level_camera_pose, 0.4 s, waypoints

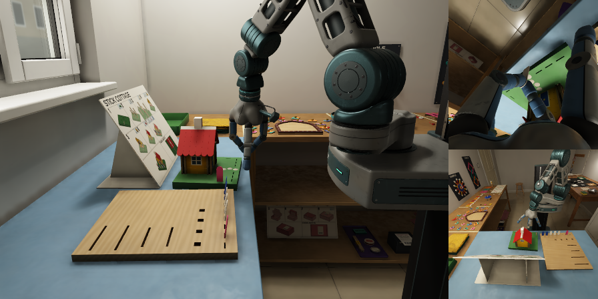R 67 278 935, -1 98 22, -100 -3 8, 0, tips 0 -7 156, 108 0 151, 0 8 157, -98 0 156. Base. Camera 382, 0 29 96, 100 1 0
R517569484499598522400497508000t500500500i500500500m500500500r500500500 B500500500

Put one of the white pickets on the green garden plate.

R512572507501597523401499510000t500512493m500480488
